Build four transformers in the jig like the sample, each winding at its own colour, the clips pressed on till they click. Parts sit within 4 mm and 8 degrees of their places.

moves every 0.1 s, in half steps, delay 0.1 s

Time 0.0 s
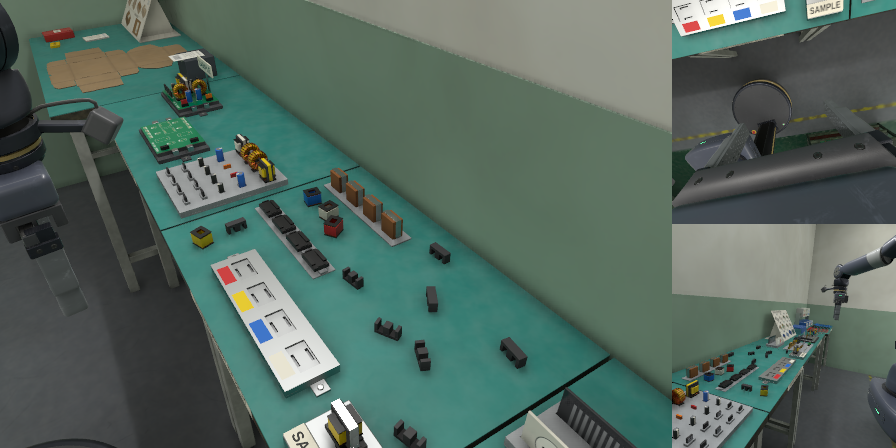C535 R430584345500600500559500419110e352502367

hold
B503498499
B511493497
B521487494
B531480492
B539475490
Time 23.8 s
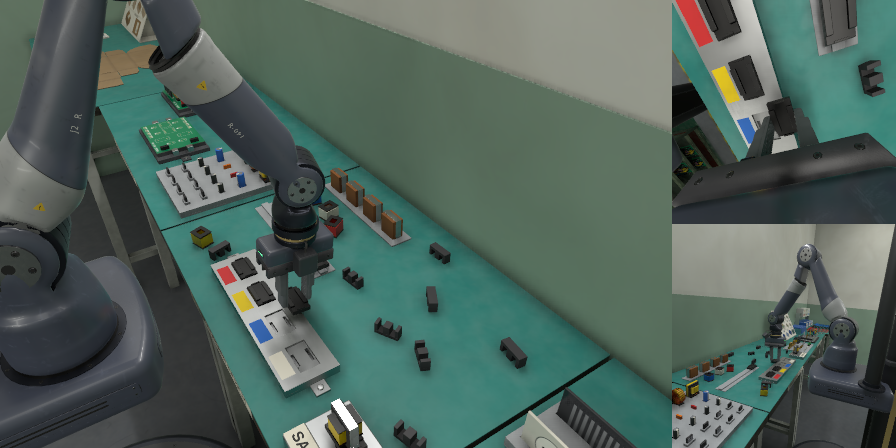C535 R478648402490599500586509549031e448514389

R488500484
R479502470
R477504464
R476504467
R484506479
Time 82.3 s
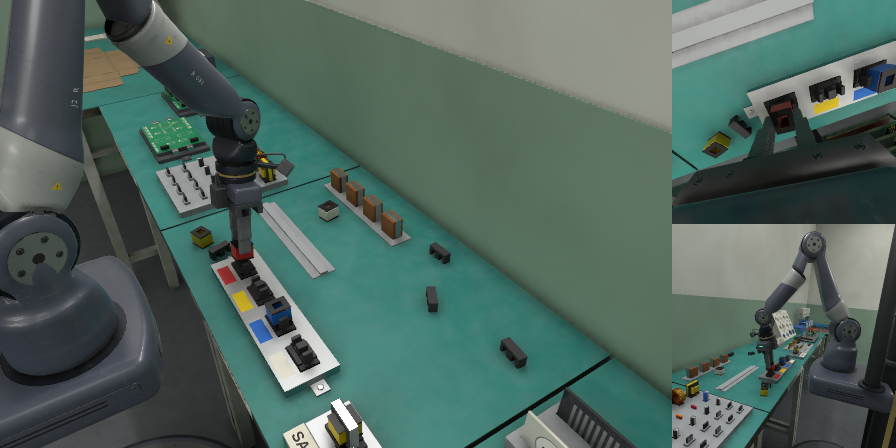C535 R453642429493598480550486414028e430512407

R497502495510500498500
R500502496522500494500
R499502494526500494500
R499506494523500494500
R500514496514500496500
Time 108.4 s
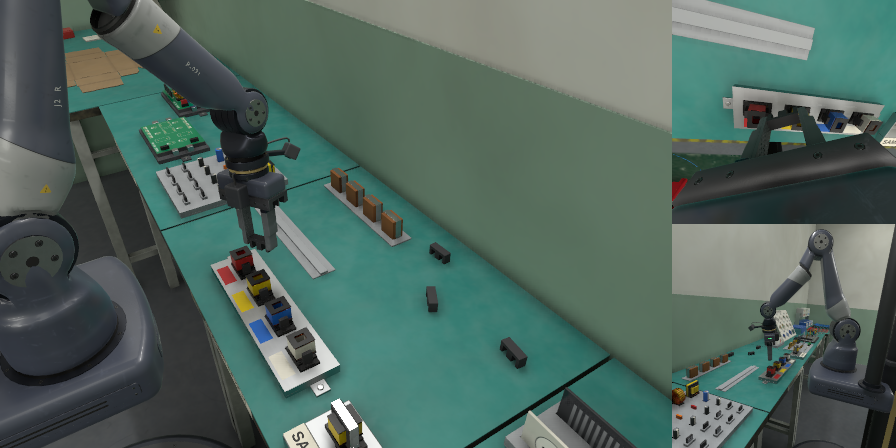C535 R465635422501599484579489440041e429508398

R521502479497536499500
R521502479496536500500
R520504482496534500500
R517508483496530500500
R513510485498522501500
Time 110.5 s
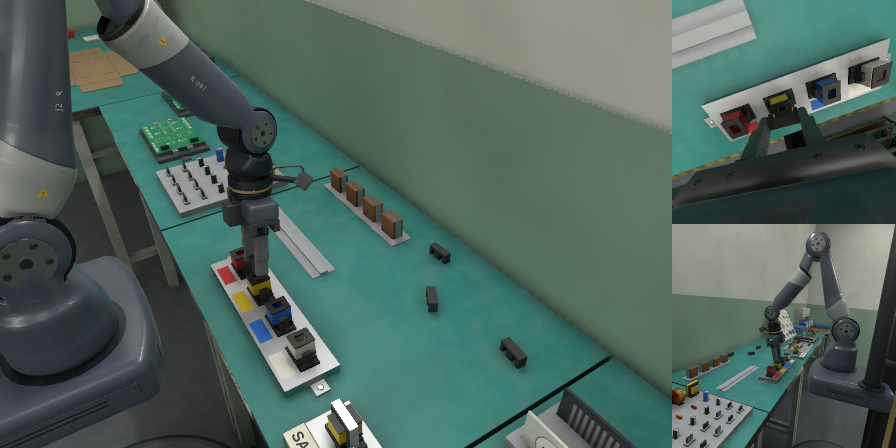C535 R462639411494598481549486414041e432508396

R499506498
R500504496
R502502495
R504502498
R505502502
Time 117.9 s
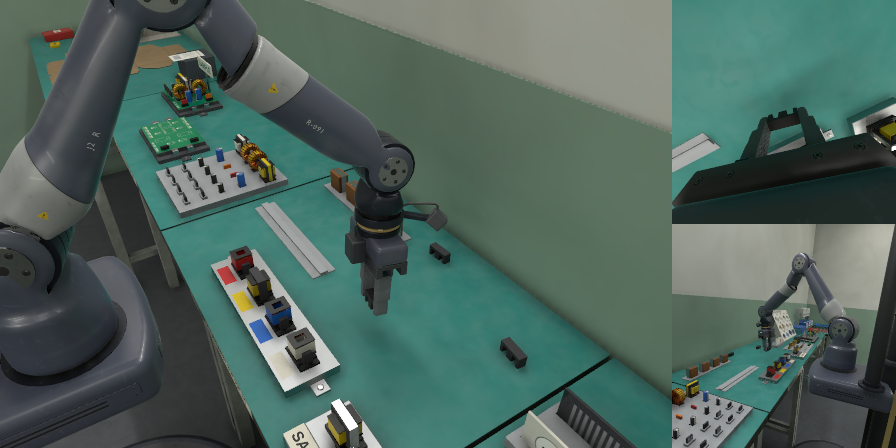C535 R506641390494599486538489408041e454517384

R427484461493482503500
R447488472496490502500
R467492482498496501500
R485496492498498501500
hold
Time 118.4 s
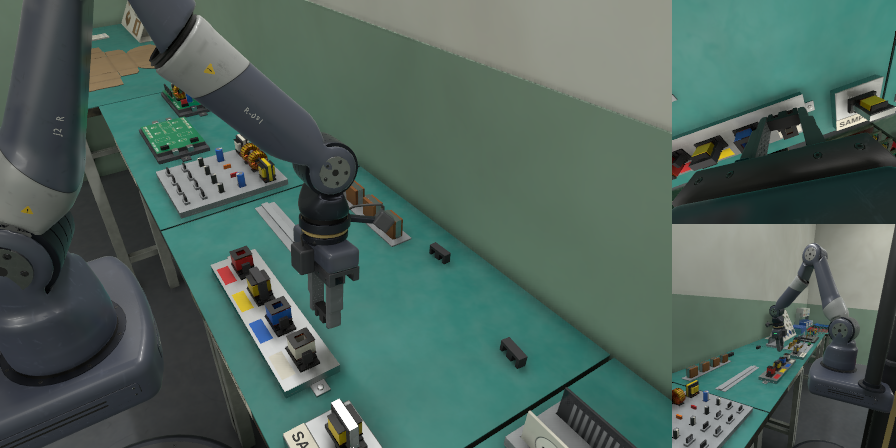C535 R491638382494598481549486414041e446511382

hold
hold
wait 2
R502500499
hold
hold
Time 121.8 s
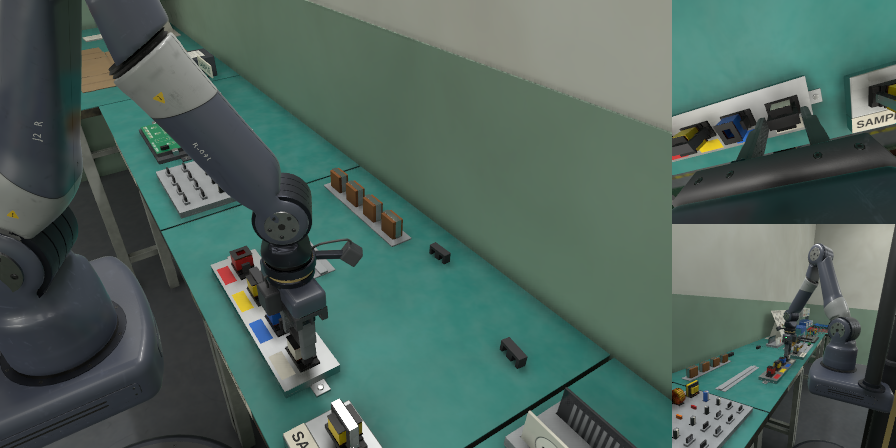C535 R482645376500600500549500413051e445510374

R500496500
R500486500
R500474500
R502462499
R508458498
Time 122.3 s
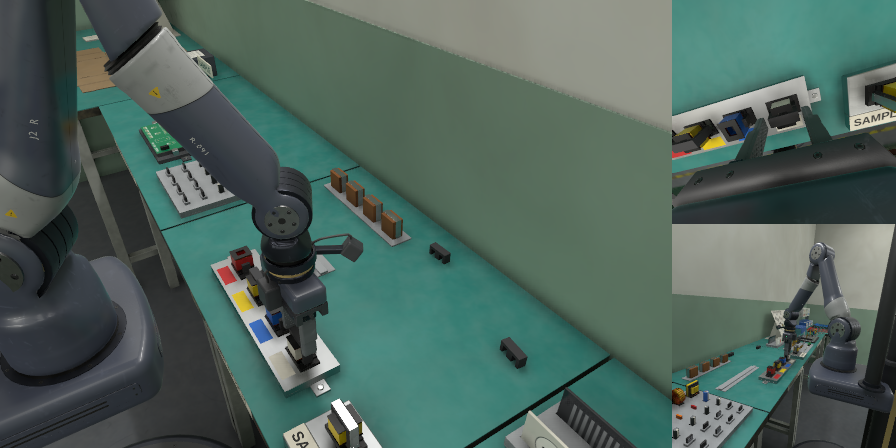C535 R482641376500600500549500413051e440508374

R535474499500502500500
R564496499500504500505
R588512499500506500500
R599518500500506500500
R601520499500506500500
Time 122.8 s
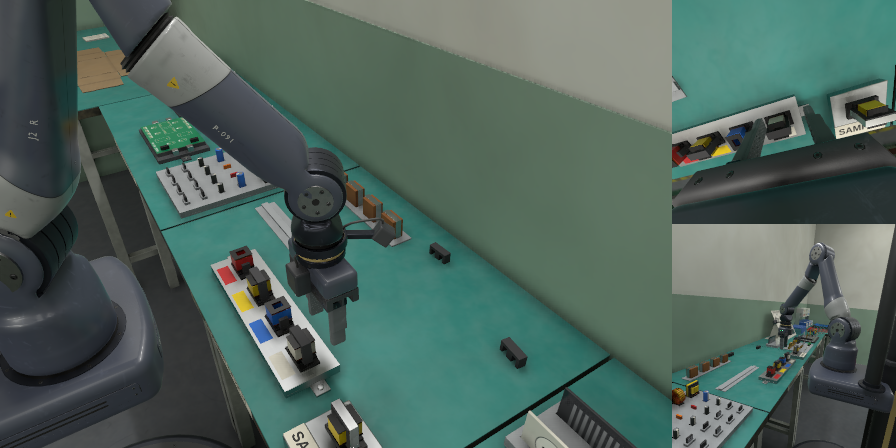C535 R498638376499600500546500411056e449513374

R601520499500506500500
R599520500500506500500
R602520501500506500500
R601518499499506498500
R603518499501506497500
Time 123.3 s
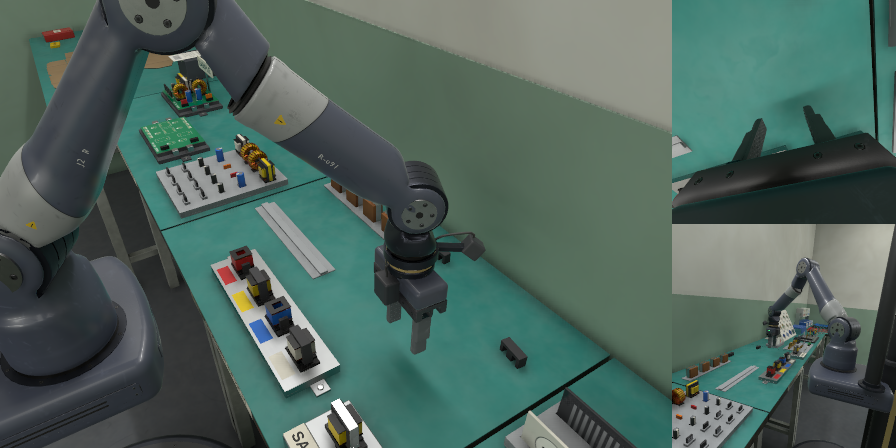C535 R527644376498600500541501409056e468528374

R601518499
R601516499500504500500
R595512500499504498500
R586508500
R564502499501502497500
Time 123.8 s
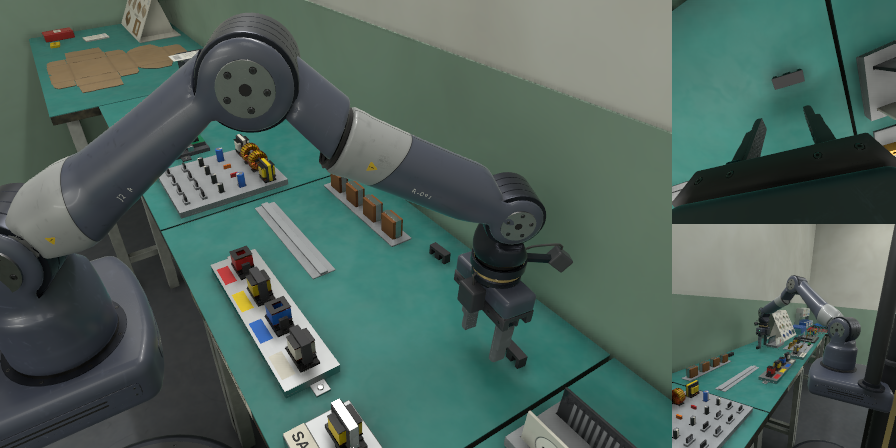C535 R552648376498600500538501407056e480545374

R538500500
R517498499
R504498500
hold
hold
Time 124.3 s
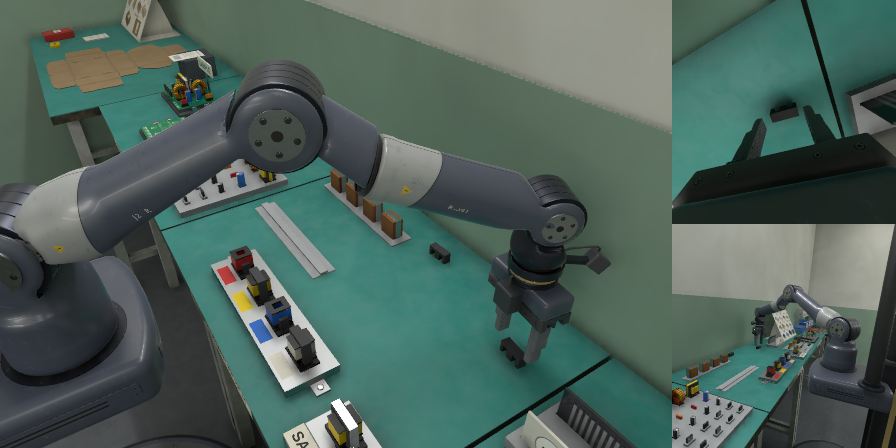C535 R562649376499600500537501407056e485555374

hold
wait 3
R497514499
R497528499
R497528499
R497518499
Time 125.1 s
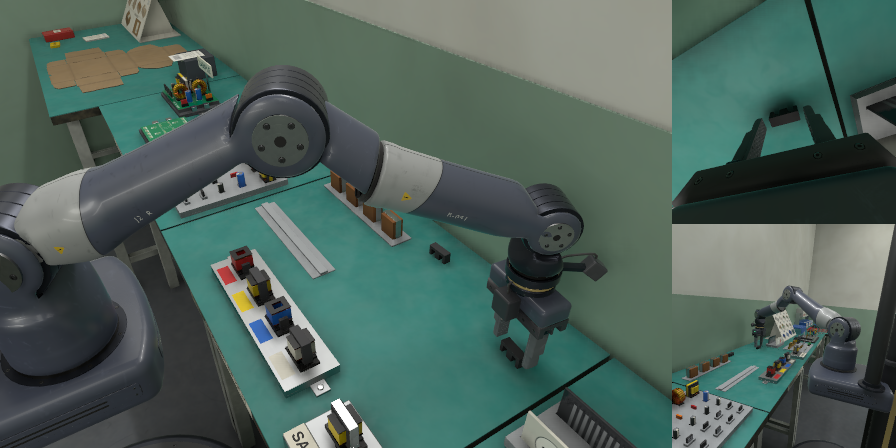C535 R562654376499600500537501407056e486557374

R497510499
hold
hold
R499498498498500501460
R499498498498500501460
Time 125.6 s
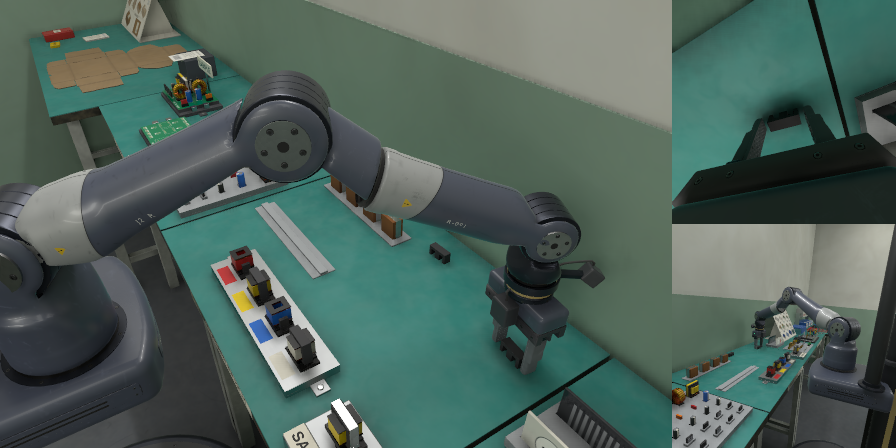C535 R562655376499600500537500407053e487558374

R498498501500500500460
R498496501502500499460
R498496501500500500490
R499498498500500500490
R497498499500500500490
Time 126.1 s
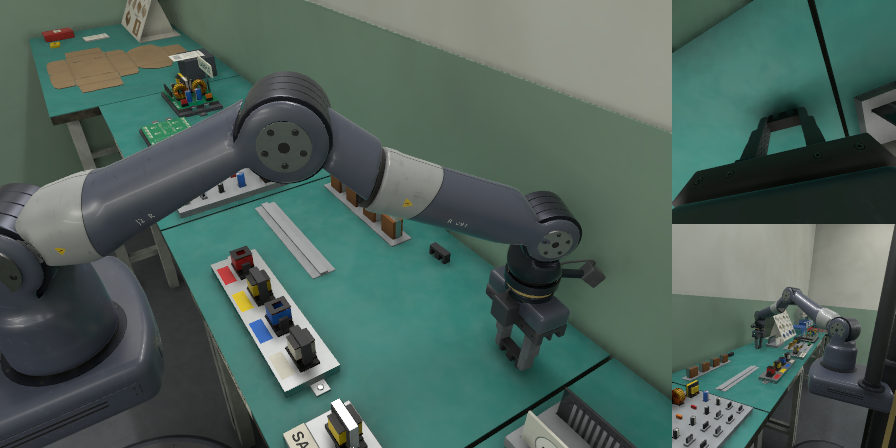C535 R562655376499600500537500407041e487558374

R492486502
R483474506
R455468512496496500500
R427468518492494502500
R408468525493494503500
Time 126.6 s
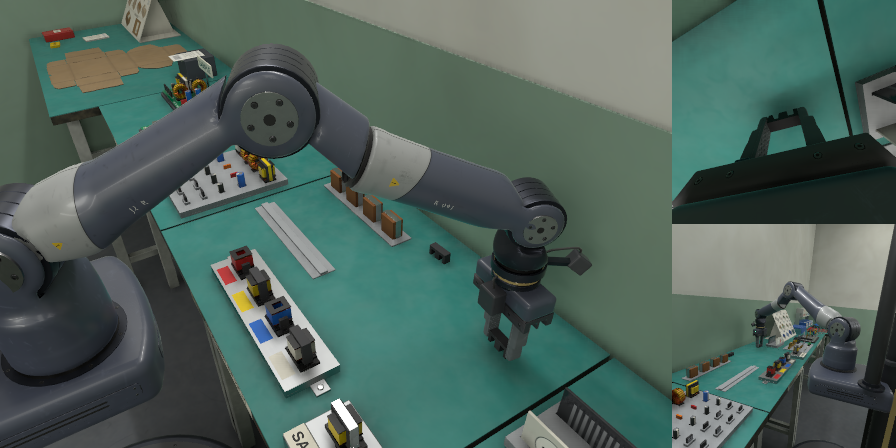C535 R552649379499600497539498408041e481546376

R400474527494494505500
R396478528491494504500
R396480528491494504500
R396480528493494503500
R396482528493496503500
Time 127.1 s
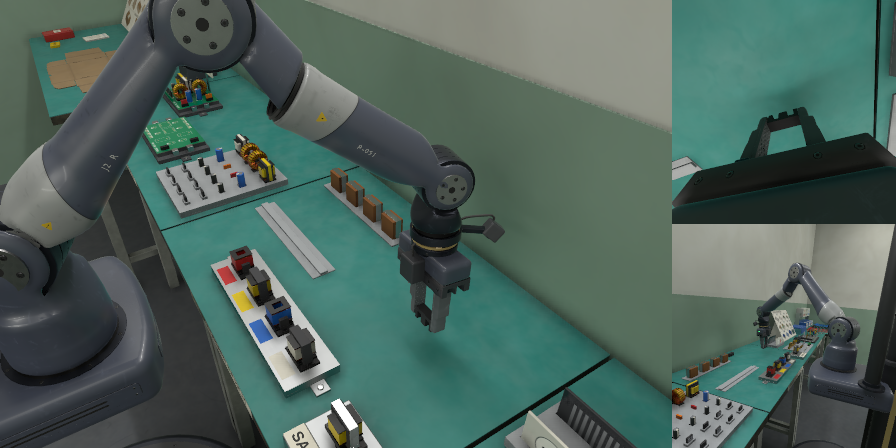C535 R525643387496599489545492411041e466527382

R394484529493496503500
R396486528493496503500
R396486528495496503500
R400486527495496503500
R403488528496496502500
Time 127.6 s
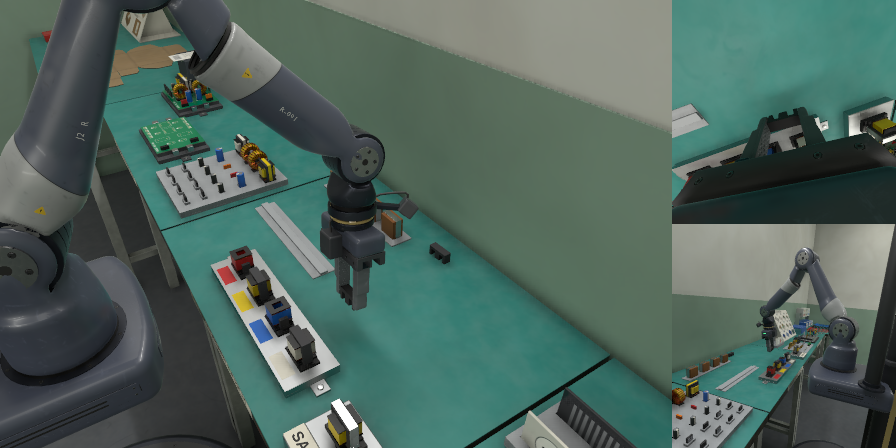C535 R496639395495598482548487413041e450515388

R414490524497498503500
R435492517
R460496510
R482498504500500500500
hold
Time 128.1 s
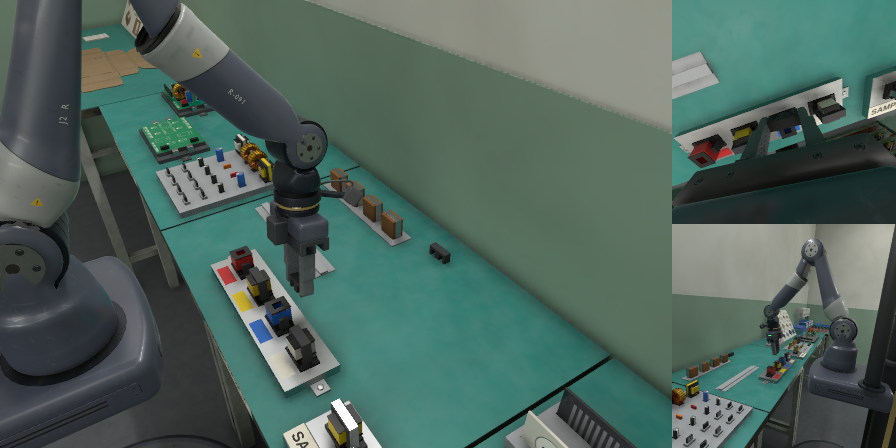C535 R481638399494598481549486414041e441510390

hold
hold
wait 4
R483500492
R466502485
R462502480500498500500
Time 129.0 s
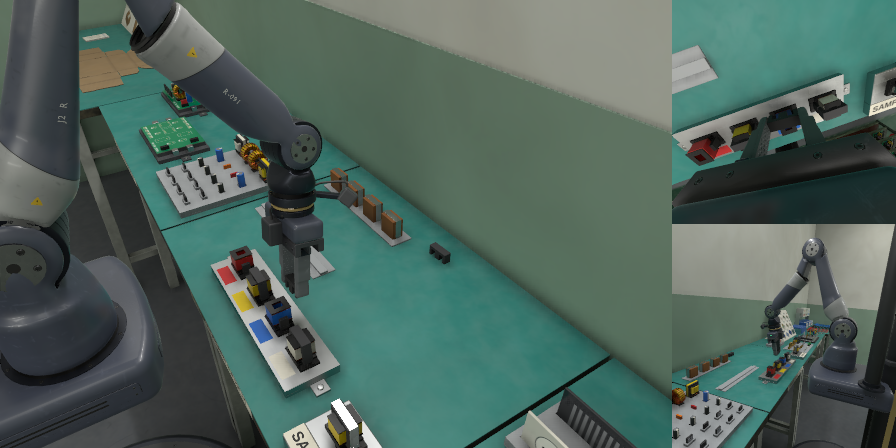C535 R479638398494598481549486414041e440510390

R467504480
R478506486
R489506494
R495506498
R499508498
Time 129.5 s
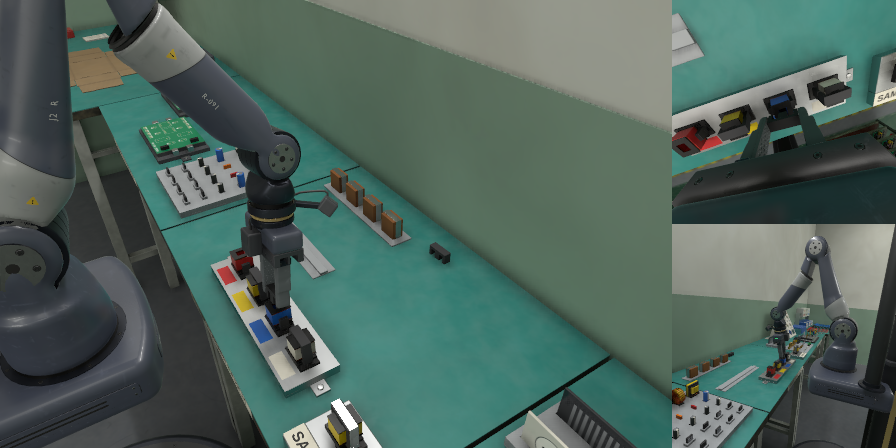C535 R472640394494598481550486415041e438509388

R501504497
R503502497
R504502498
R504502500502500499500
R502502499510500498500
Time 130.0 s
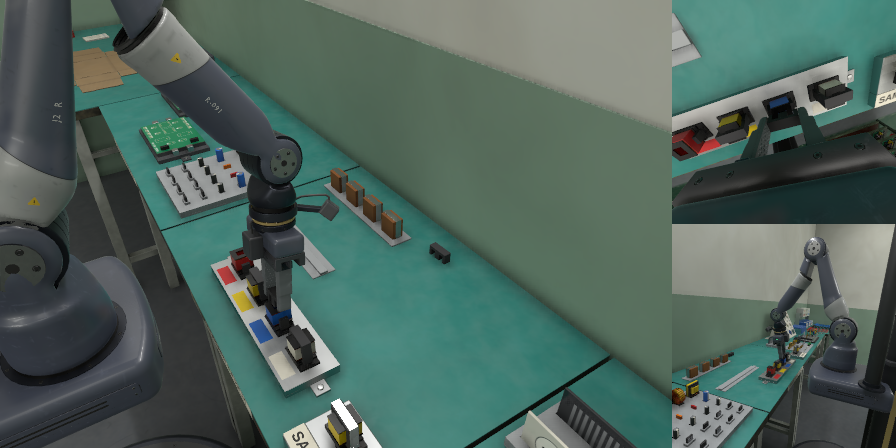C535 R473641394494598481550486414041e439509389

R499502498520500495500
R497504497525500493500
R496506495523500494500
R498512496514500496500
R501516497
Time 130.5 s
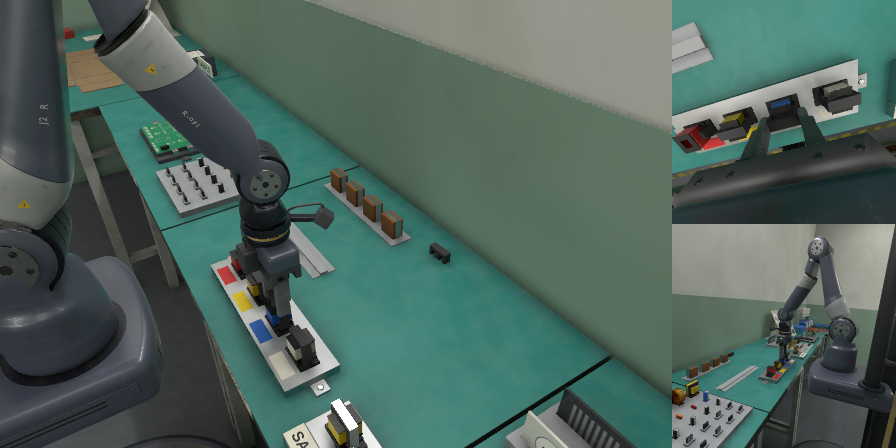C535 R473643394499600499549500413041e438508383

R499512498
hold
hold
hold
R500500500502500499510
hold
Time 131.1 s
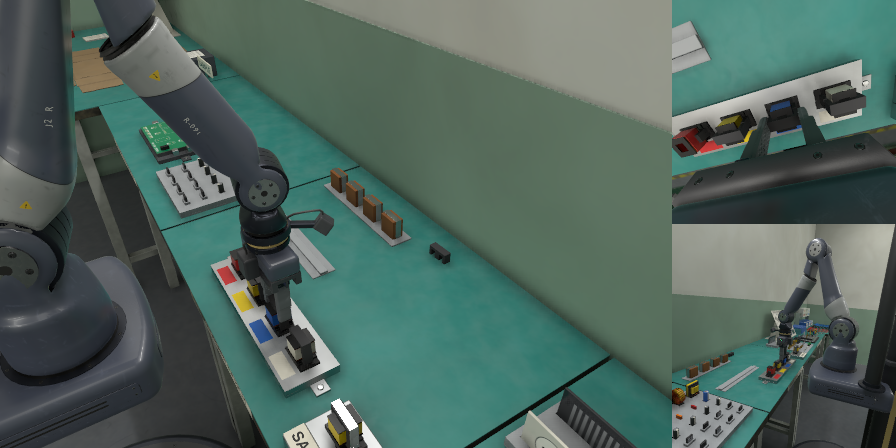C535 R473645394500600500550500413045e440509384

hold
hold
R500492500
R500478500
R500464500
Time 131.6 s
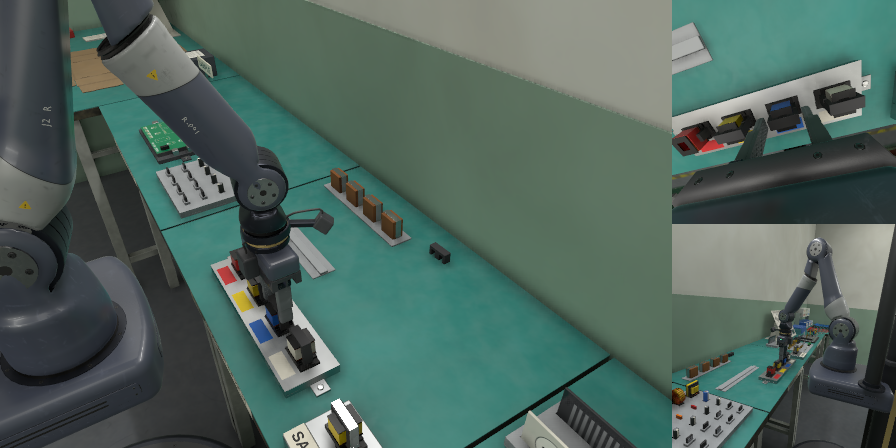C535 R473643394500600500549500413051e438508383

R503456503
R522468514
R548490528
R572508541498498501505
R585516551500496500500
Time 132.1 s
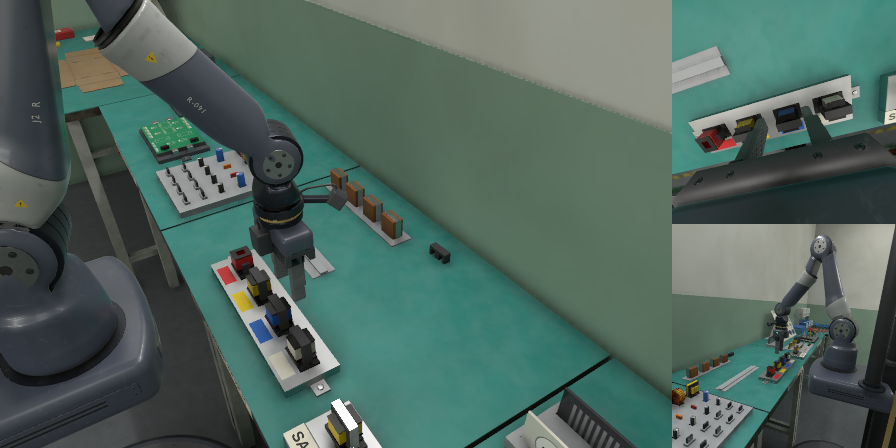C535 R483637400500600499550500413056e438508385

R589520554
R591520553500498500500
R591518553500498500500
R593520554502498499500
R591520555502498499500
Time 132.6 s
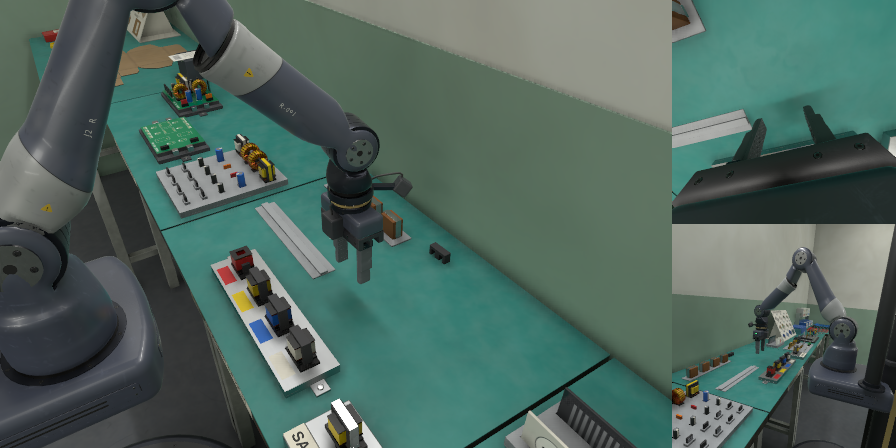C535 R508643415499600499552500415056e456521394

R591518555
R589516554501498497500
R591516555
R588514552502498499500
R584512549
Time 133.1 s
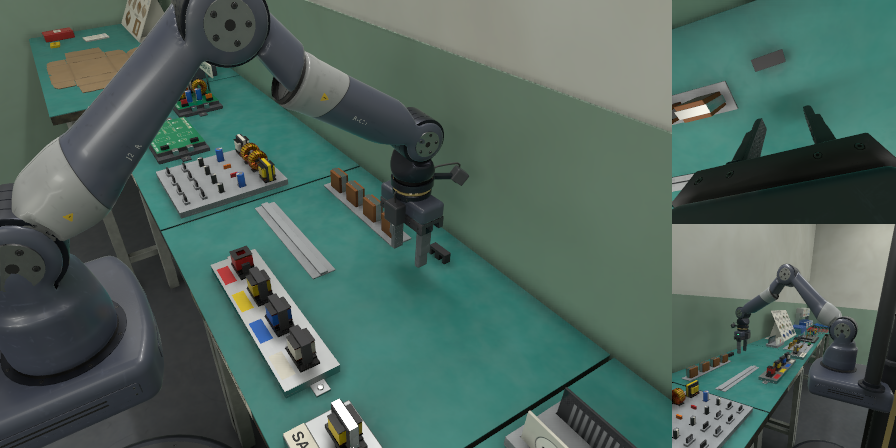C535 R533648430499600500554501416056e471540402

R567506540
R546502527
R525498515
R509498505
hold
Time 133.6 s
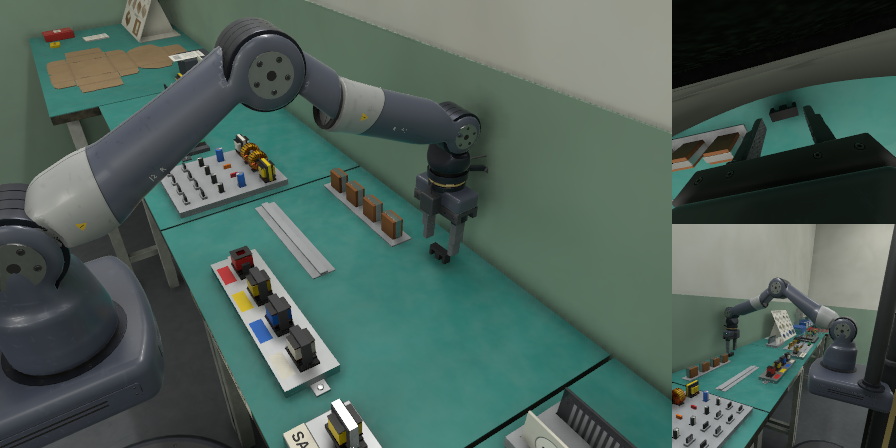C535 R544649437499600500554501416056e476551406

hold
R499514498
R499528498
R499528498
R499518498
R497510499
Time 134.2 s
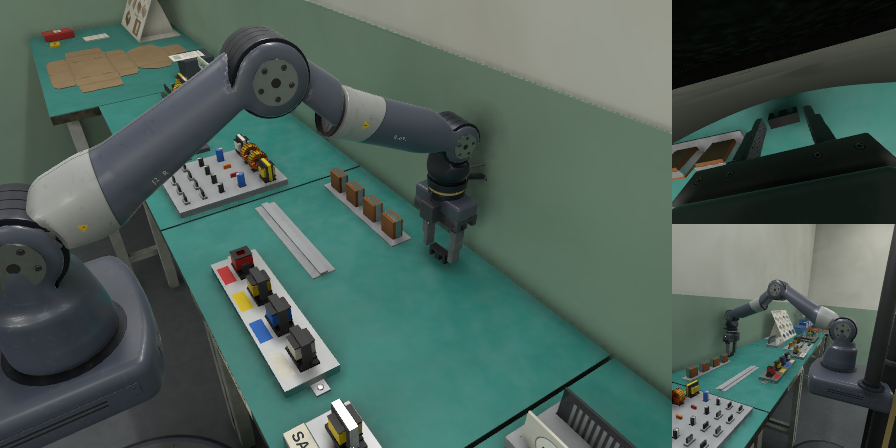C535 R545654437499600500554501416056e478554406

hold
hold
R499498498500498500460
R499498498500498500460
R499498498500500500460
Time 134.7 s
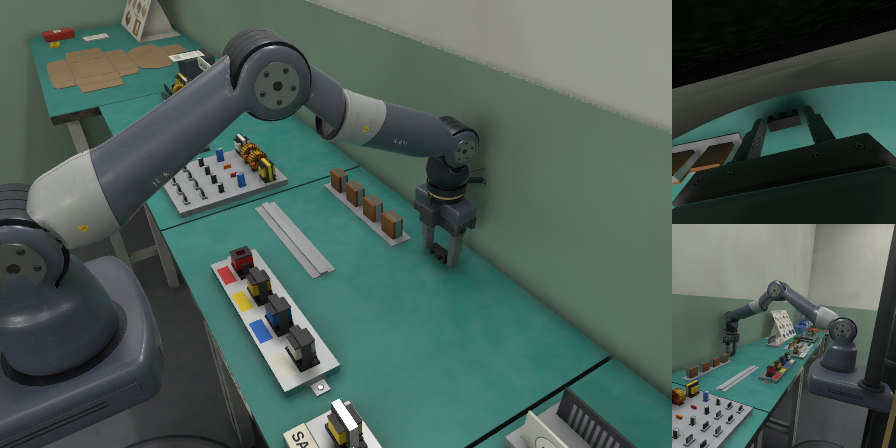C535 R544655437499600500555501416048e478554406

R499498498500502500460
R499498498500500500490
R497498499500500500490
R497496499499500498490
R493486499
R484476499498500501500
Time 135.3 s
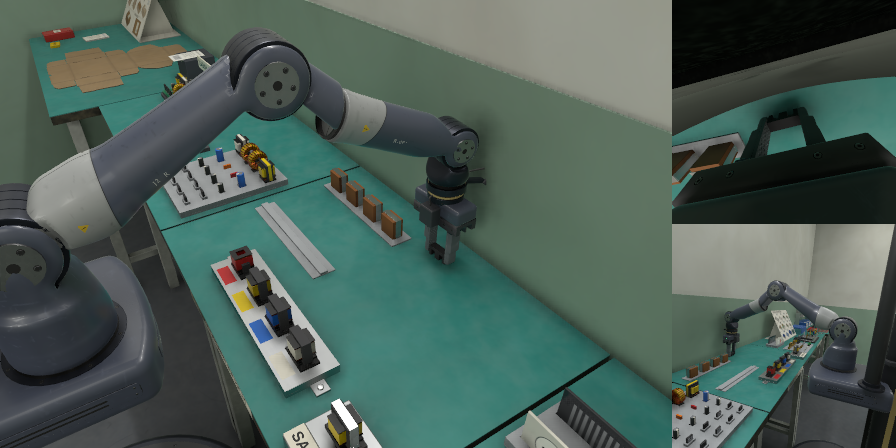C535 R544655437500600500554500416041e477553406

R454470497496502502500
R426466497494502501500
R405468495492502502500
R396474495493502503500
R396478493493502503500
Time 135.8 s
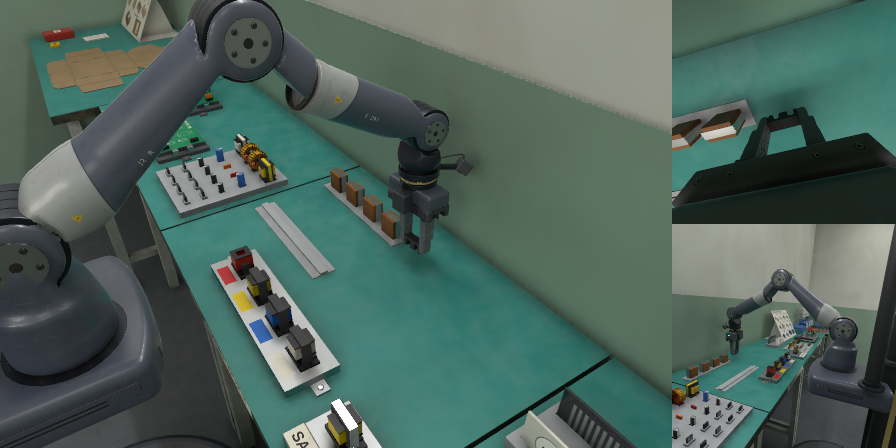C535 R526647436499600495553496415041e466536407

R396480493490504502500
R394482494490504502500
R392482495493502503500
R392484495493502503500
R394486494493502503500
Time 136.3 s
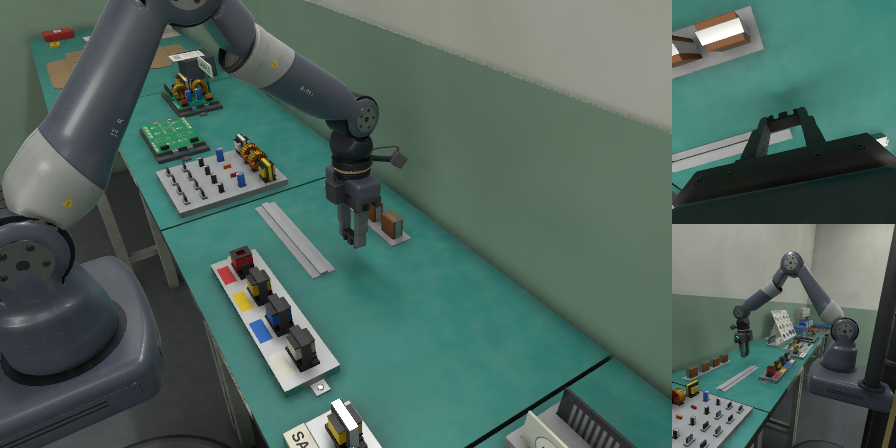C535 R497642435497599487551491414041e450522408

R394486494495502503500
R395486496495502503500
R399486496495502503500
R412488497
R432492496
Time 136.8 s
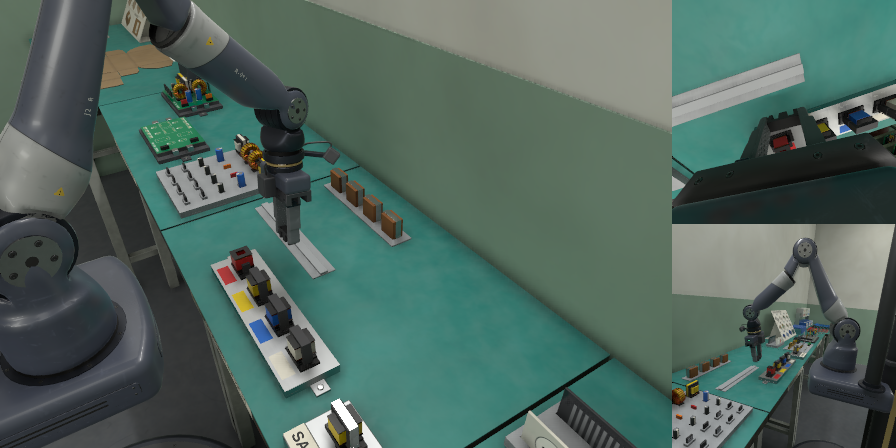C535 R469639434495598481550486414041e435513407

R459496497499500503500
R484498499
hold
R499498498
hold
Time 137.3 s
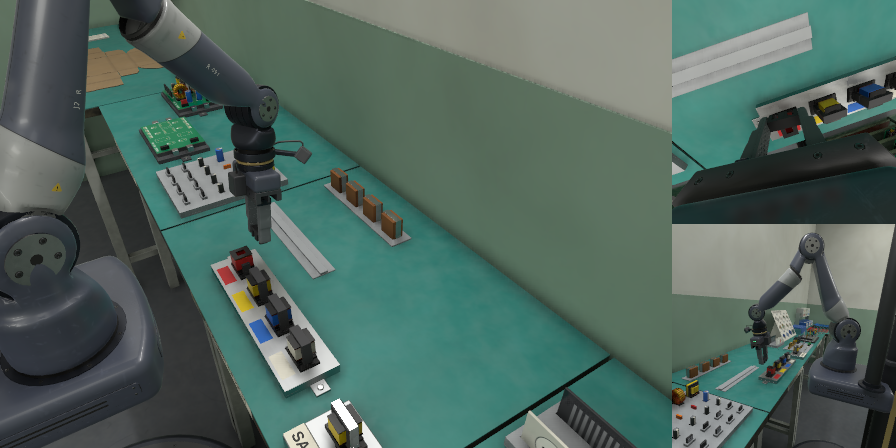C535 R461638433494598481550486414041e432512407

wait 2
R484500490
R467500482
R461502478
R467504480
R478506486
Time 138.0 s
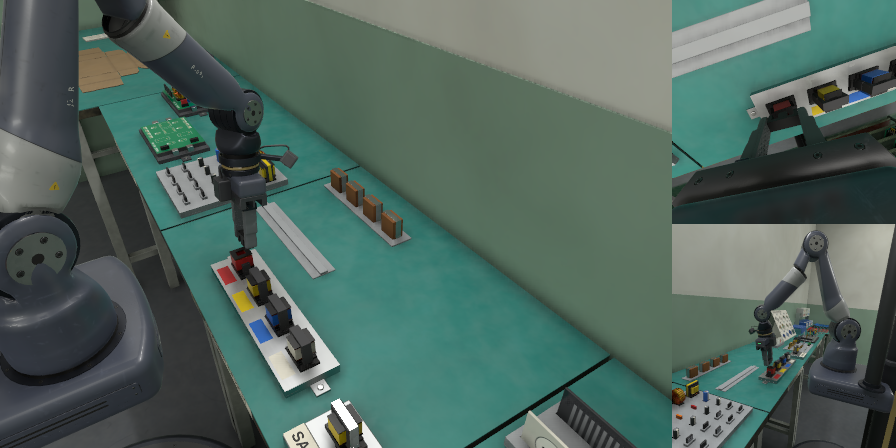C535 R454639429494598481550486414041e428510405

R488506492
R496506495
R499506498
R503504497
R503502497
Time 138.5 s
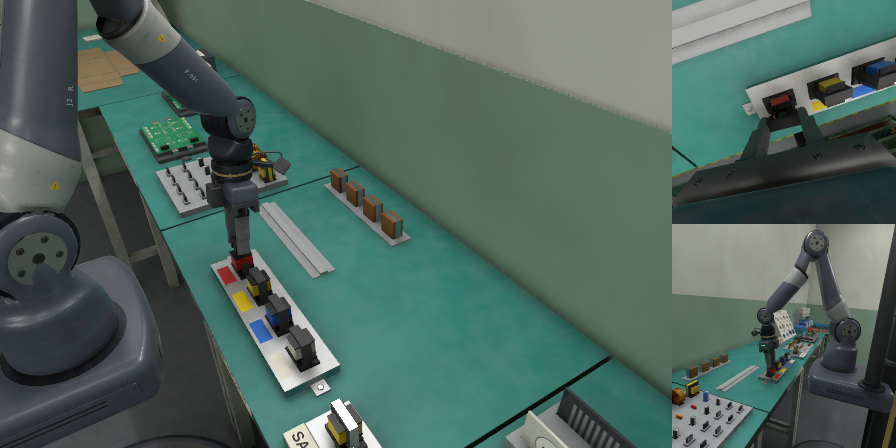C535 R452640428494598481550486414041e429510406

R503502497
R504502500
R503502501510500498500
R499502498520500495500
R497502495525500493500
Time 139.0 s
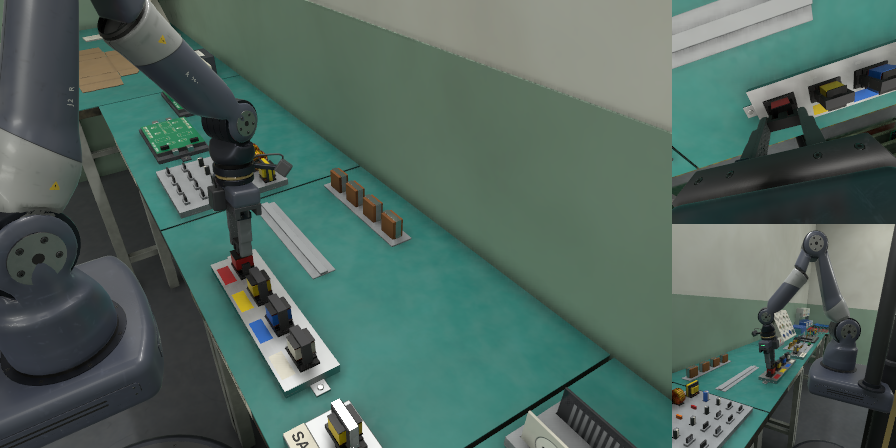C535 R453641428496599488550492414041e429509404

R498506496523500494500
R499512498514500496500
R500516500505500497500
R500512500
hold
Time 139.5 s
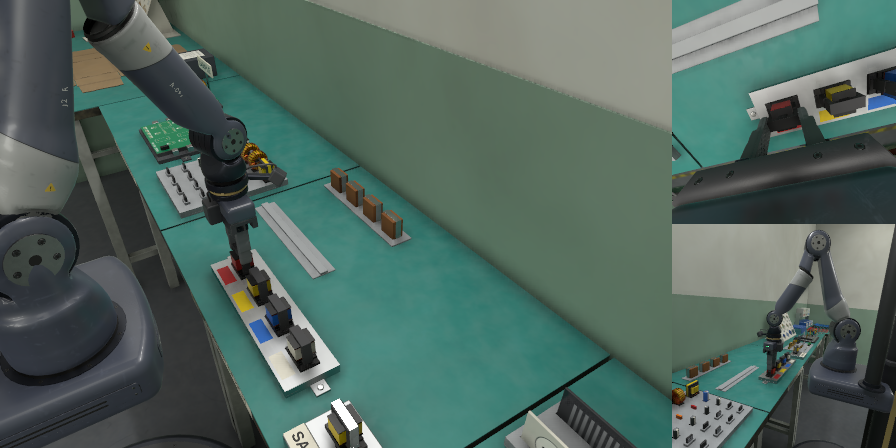C535 R453645428499600499549500413041e429509402

hold
R499498498
R499498498500500500510
hold
hold
hold
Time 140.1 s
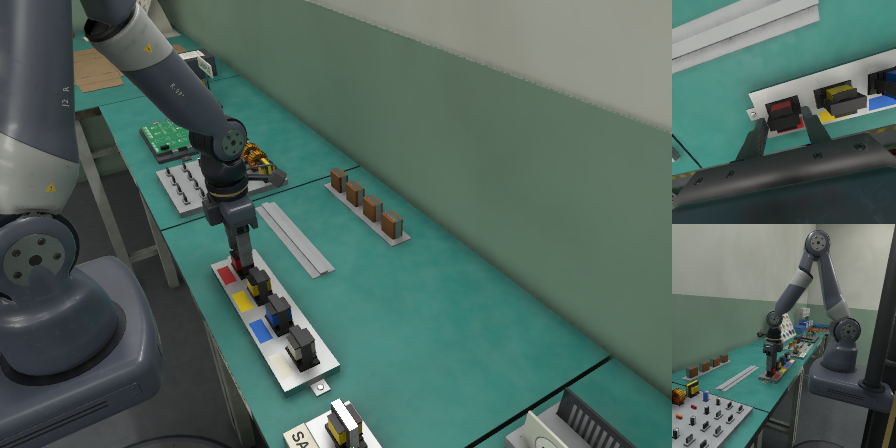C535 R453644428500600499549500413051e429509402

hold
R500488500
R500474500
R499458498
R503450501
R514464520
